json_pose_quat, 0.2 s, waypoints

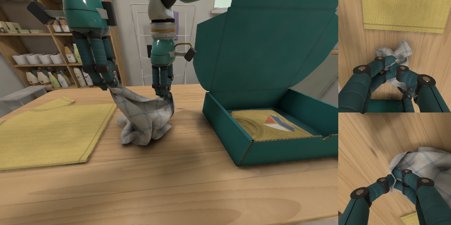R 528 -29 84, 4 -1 -100, -88 47 -4, 0, tips 0 -7 145, 12 3 147, -12 3 147. L 462 103 149, 1 0 -100, 100 1 1, 0, tips 0 -1 142, 12 -7 149, -12 -1 142. Base. Head -6 34. Camera 196 -9 236, 82 -8 -57, -10 -100 0
{"right": {"position": [0.528, -0.029, 0.084], "rotation": [0.015, -0.515, 0.857, -0.015], "gripper": 0.000, "thumb": [0.000, -0.007, 0.145], "index": [0.012, 0.003, 0.147], "middle": [-0.012, 0.003, 0.147]}, "left": {"position": [0.462, 0.103, 0.149], "rotation": [0.001, 0.704, 0.710, 0.005], "gripper": 0.000, "thumb": [0.000, -0.001, 0.142], "index": [0.012, -0.007, 0.149], "middle": [-0.012, -0.001, 0.142]}, "base": [0.000, 0.000, 0.000], "head": [-0.099, 0.601]}

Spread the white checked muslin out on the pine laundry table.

{"right": {"position": [0.517, -0.043, 0.101], "rotation": [0.016, -0.534, 0.845, -0.014], "thumb": [0.000, 0.015, 0.133], "index": [0.012, -0.015, 0.138], "middle": [-0.012, -0.014, 0.138]}, "left": {"position": [0.463, 0.101, 0.154], "rotation": [0.005, 0.701, 0.713, 0.013], "thumb": [0.000, -0.025, 0.125], "index": [0.012, 0.022, 0.131], "middle": [-0.012, 0.012, 0.134]}}
